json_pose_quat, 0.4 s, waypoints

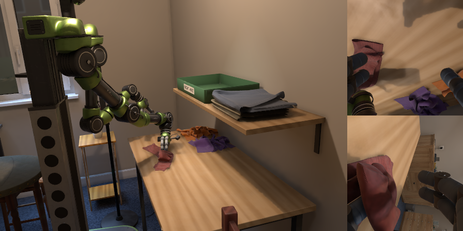R 423 31 64, -15 -95 -27, -4 -27 96, 32, tips 0 -25 145, 12 24 146, -12 24 146. L 356 397 140, 24 -26 -94, 69 73 -2, 90, tips 0 54 145, 12 -54 146, -12 -53 147. Base. Camera 322 -1433 670, 11 96 -27, 99 -13 -6
{"right": {"position": [0.423, 0.031, 0.064], "rotation": [0.602, 0.794, -0.062, -0.046], "gripper": 0.032, "thumb": [0.000, -0.025, 0.145], "index": [0.012, 0.024, 0.146], "middle": [-0.012, 0.024, 0.146]}, "left": {"position": [0.356, 0.397, 0.140], "rotation": [0.161, 0.361, 0.915, -0.076], "gripper": 0.090, "thumb": [0.000, 0.054, 0.145], "index": [0.012, -0.054, 0.146], "middle": [-0.012, -0.053, 0.147]}, "base": [0.000, 0.000, 0.000]}

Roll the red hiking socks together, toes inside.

{"right": {"position": [0.428, 0.063, 0.079], "rotation": [0.601, 0.795, -0.062, -0.046], "thumb": [0.000, -0.025, 0.146], "middle": [-0.012, 0.025, 0.146]}, "left": {"middle": [-0.012, -0.054, 0.146]}}
